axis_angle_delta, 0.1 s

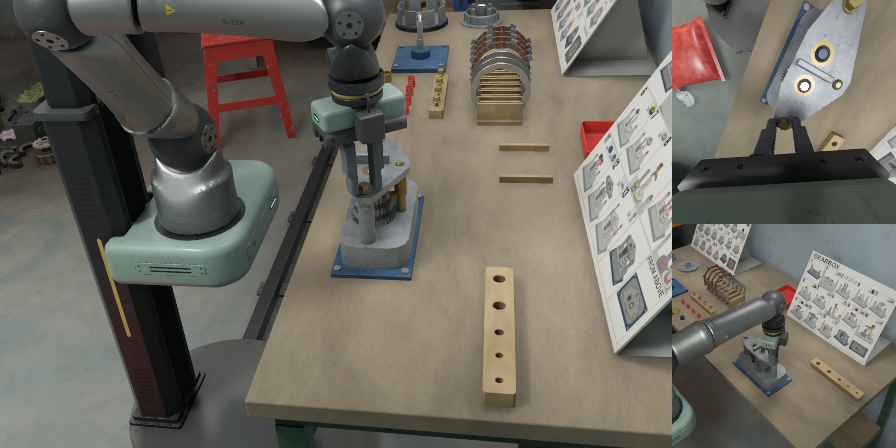R 390 -225 141, 0 0 -100, 85 53 0, 22. Camera 550 -1071 638, -20 81 -55, 98 18 -9

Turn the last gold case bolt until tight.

position: 0.0 0.0 0.0; gripper: 0.0
